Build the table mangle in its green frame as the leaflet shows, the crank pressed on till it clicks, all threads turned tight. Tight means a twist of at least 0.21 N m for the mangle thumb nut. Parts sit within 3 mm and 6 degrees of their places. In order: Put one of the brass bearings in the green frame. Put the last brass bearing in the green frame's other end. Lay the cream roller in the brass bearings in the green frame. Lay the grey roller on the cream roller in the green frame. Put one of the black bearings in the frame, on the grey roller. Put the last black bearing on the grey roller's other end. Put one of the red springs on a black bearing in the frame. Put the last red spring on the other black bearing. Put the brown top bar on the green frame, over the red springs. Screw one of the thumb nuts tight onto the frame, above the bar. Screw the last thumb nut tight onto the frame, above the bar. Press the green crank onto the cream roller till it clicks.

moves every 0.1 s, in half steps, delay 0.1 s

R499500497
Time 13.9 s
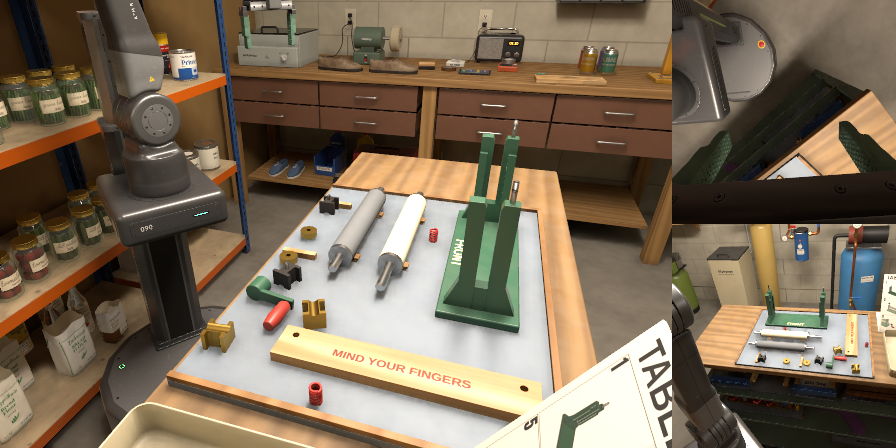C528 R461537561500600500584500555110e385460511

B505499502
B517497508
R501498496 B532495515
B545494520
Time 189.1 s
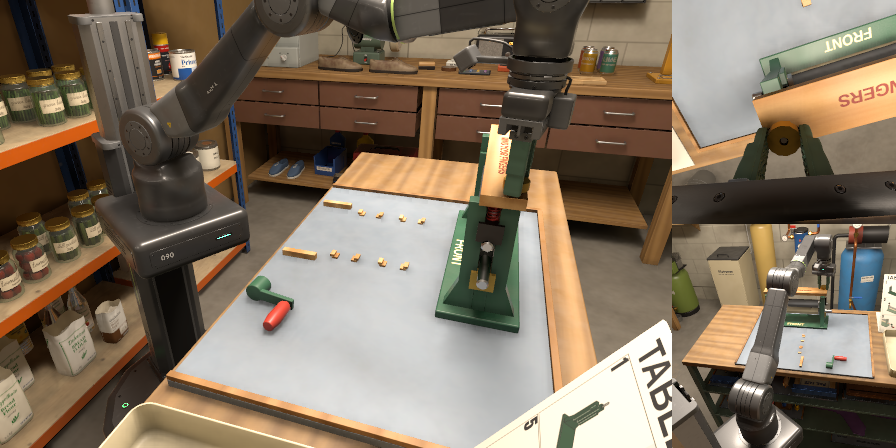C528 R561560388499600500560500580030e487505445

R496496501500612500500
R496496501500612500500
R496496501500612500500
R496496501500612500500
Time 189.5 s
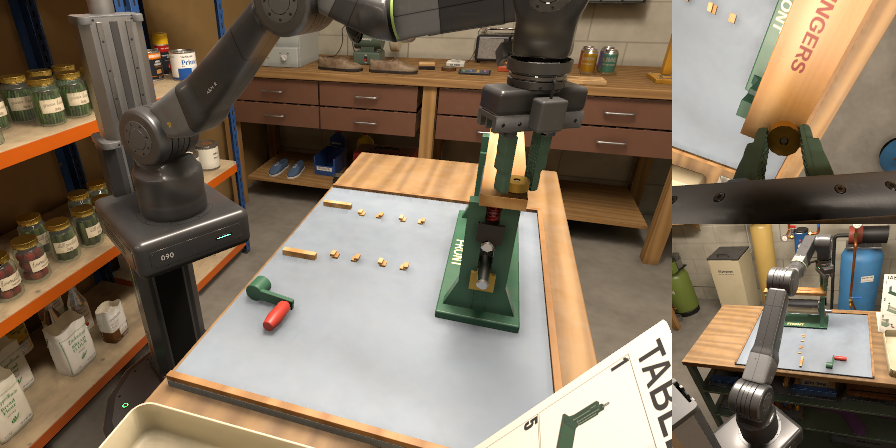C528 R561560388500600501600500508030e487505445

R496496501499612502500
R496496501499612502500
R497496501500612500500
R497496501500612500500
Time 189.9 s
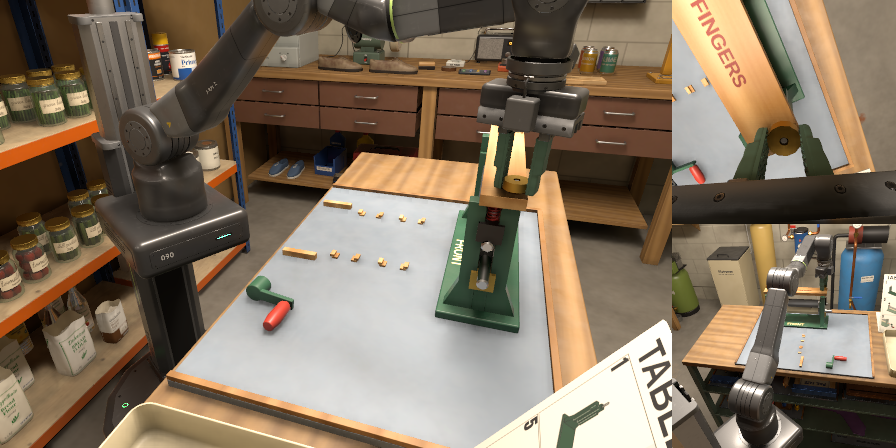C528 R561560388500600501572500431030e487505445

R496496501500612500500
R496496501500612500500
R496496501500604500500
R496496501500566500500
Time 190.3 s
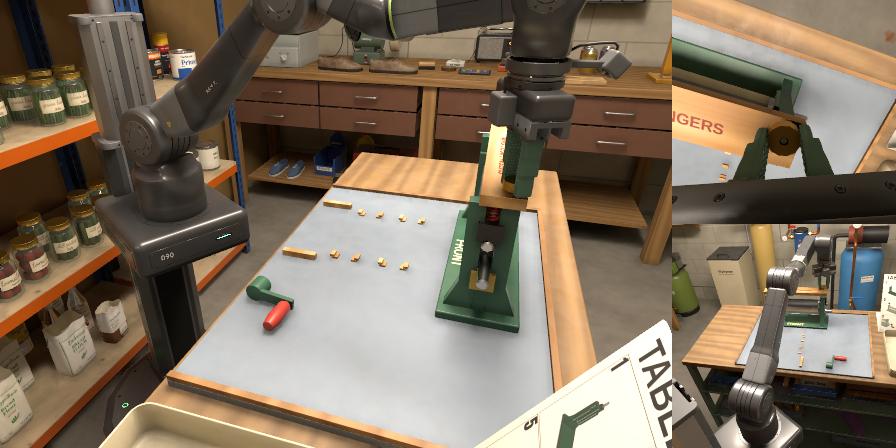C528 R561560388501600500497500400030e487504445

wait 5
R496494501
hold
hold
R496494501500500500511
hold
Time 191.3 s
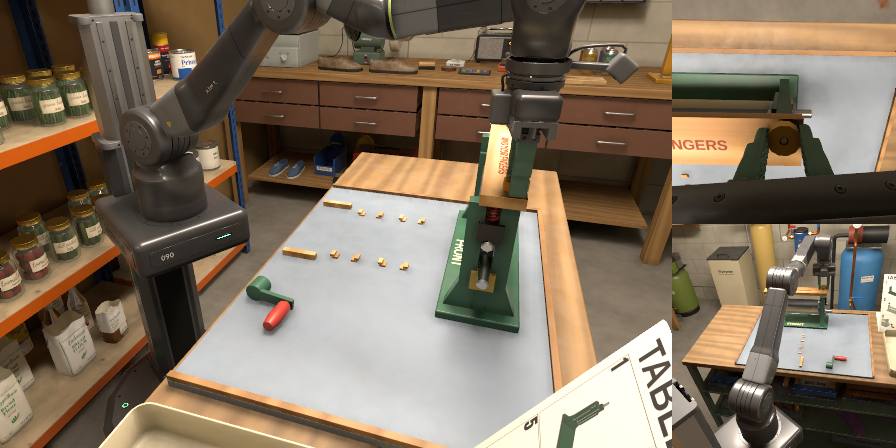C528 R561560388501600500478500403030e487504445

hold
hold
R497502501502474501500
R497500501500428500500
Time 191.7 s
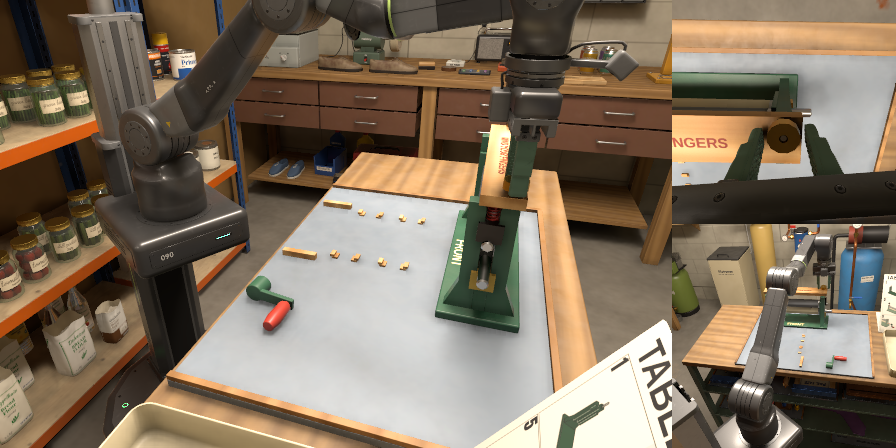C528 R560560388501600501485501401041e487505445

R496498501500396500500
R496496501500386500500
R497498501500384500500
R497500501500384500500
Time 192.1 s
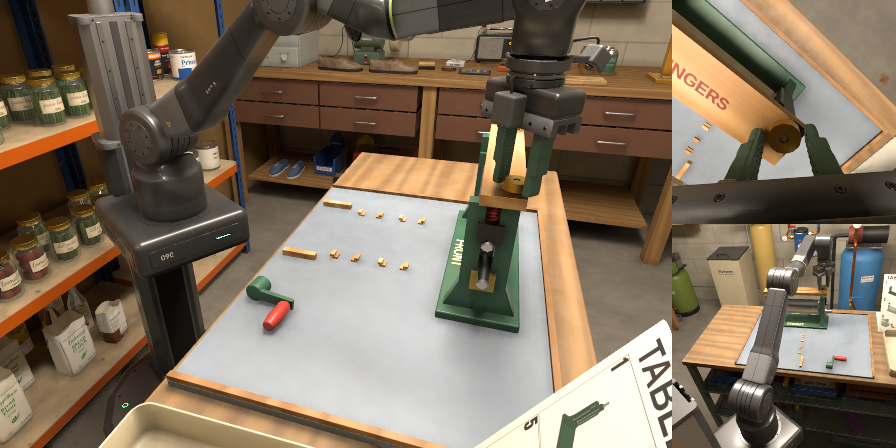C528 R560560388500600501553500415041e487505445

R497498501500386500500
R496498501500386500500
R496498501500384500500
R497498501500384500500
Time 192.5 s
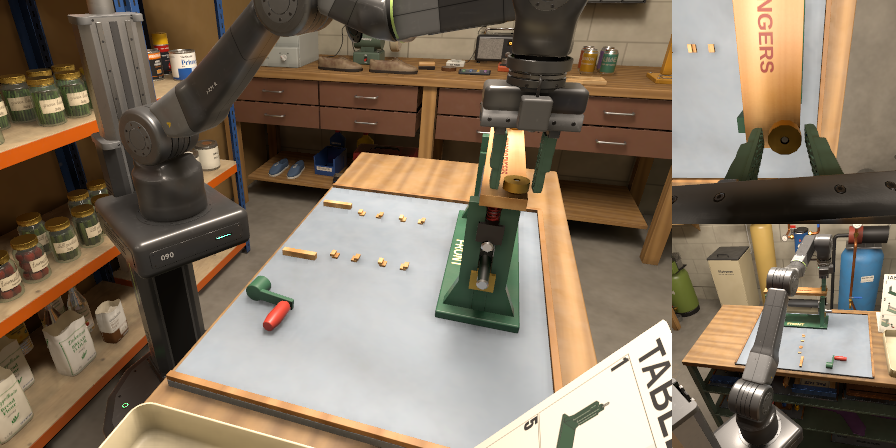C528 R560560388500600500599501486041e487505445

R497498501502384501500
R496498501502384501500
R496498499501386498500
R498496499501386498500
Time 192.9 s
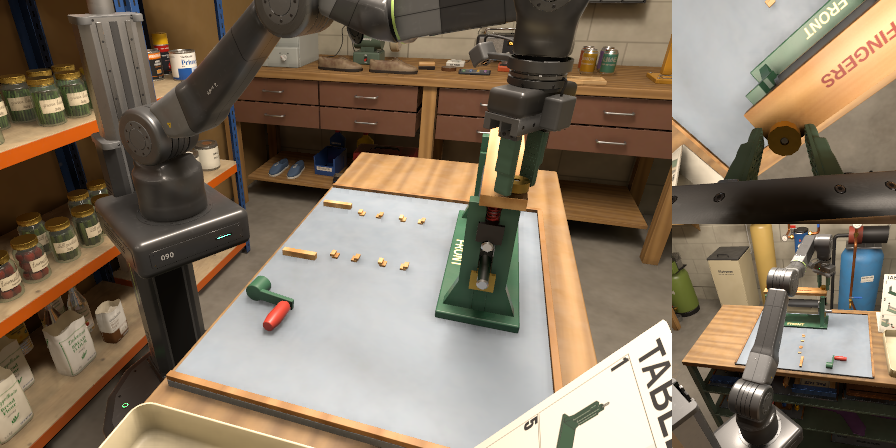C528 R560560388499600500574500567041e488506445

R497498501500384500500
R497500501500384500500
R496498501500384500500
R496496501500384500500
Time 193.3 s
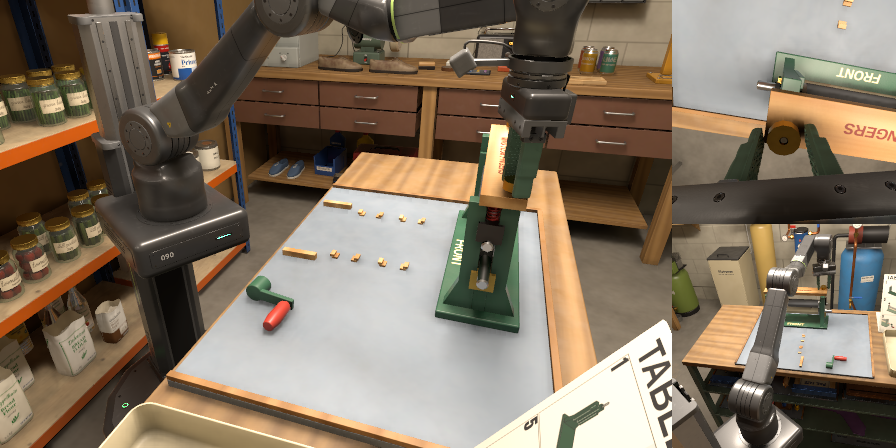C528 R560560388499600500485500599041e487505445

R497498501501410498500
R498498499501458498500
R496498499500490500500
hold
